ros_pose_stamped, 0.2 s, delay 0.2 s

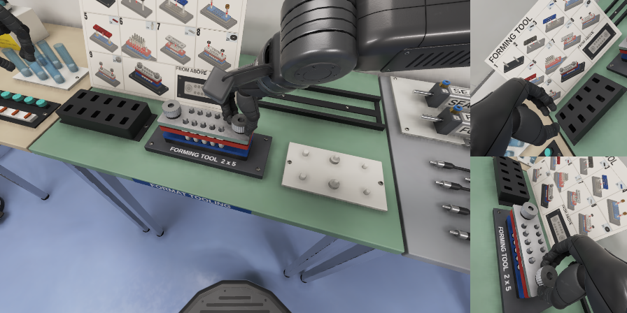R 452 -7 97, 0 1 -100, 84 55 0, 27, tips 12 21 124, 24 62 125, 7 64 126, -10 40 61, -21 40 55. L 530 393 181, 7 -4 -100, -84 53 -8, 18, tips 15 -30 125, 24 -63 126, 6 -63 125, -10 -40 66, -21 -39 60. Camera 159 2 395, 58 -1 -82, 0 -100 0
right_pose: {position: {x: 0.4518, y: -0.0073, z: 0.0974}, orientation: {x: -0.477, y: -0.879, z: -0.002, w: 0.002}}
right_gripper: {position: 0.0274}
right_thumb: {thumb_x: 0.0116, thumb_y: 0.0209, thumb_z: 0.1239}
right_index: {index_x: 0.0239, index_y: 0.0621, index_z: 0.1248}
right_middle: {middle_x: 0.0071, middle_y: 0.0644, middle_z: 0.1255}
right_ring: {ring_x: -0.0097, ring_y: 0.0400, ring_z: 0.0612}
right_little: {little_x: -0.0207, little_y: 0.0396, little_z: 0.0553}
left_pose: {position: {x: 0.5298, y: 0.3930, z: 0.1809}, orientation: {x: -0.483, y: 0.875, z: -0.034, w: 0.020}}
left_gripper: {position: 0.0181}
left_thumb: {thumb_x: 0.0150, thumb_y: -0.0303, thumb_z: 0.1247}
left_index: {index_x: 0.0240, index_y: -0.0634, index_z: 0.1257}
left_middle: {middle_x: 0.0064, middle_y: -0.0633, middle_z: 0.1254}
left_ring: {ring_x: -0.0098, ring_y: -0.0400, ring_z: 0.0661}
left_little: {little_x: -0.0211, little_y: -0.0390, little_z: 0.0595}

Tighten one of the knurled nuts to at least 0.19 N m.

right_pose: {position: {x: 0.4533, y: -0.0086, z: 0.0972}, orientation: {x: -0.671, y: -0.741, z: -0.002, w: 0.002}}
right_gripper: {position: 0.0113}
right_thumb: {thumb_x: 0.0197, thumb_y: 0.0521, thumb_z: 0.1149}
right_index: {index_x: 0.0217, index_y: 0.0506, index_z: 0.1209}
right_middle: {middle_x: 0.0051, middle_y: 0.0474, middle_z: 0.1185}
right_ring: {ring_x: -0.0097, ring_y: 0.0409, ring_z: 0.0573}
right_little: {little_x: -0.0211, little_y: 0.0406, little_z: 0.0527}
left_pose: {position: {x: 0.5301, y: 0.3928, z: 0.1808}, orientation: {x: -0.483, y: 0.875, z: -0.034, w: 0.020}}
left_thumb: {thumb_x: 0.0151, thumb_y: -0.0297, thumb_z: 0.1240}
left_index: {index_x: 0.0240, index_y: -0.0635, index_z: 0.1257}
left_middle: {middle_x: 0.0066, middle_y: -0.0641, middle_z: 0.1253}
left_little: {little_x: -0.0208, little_y: -0.0390, little_z: 0.0596}
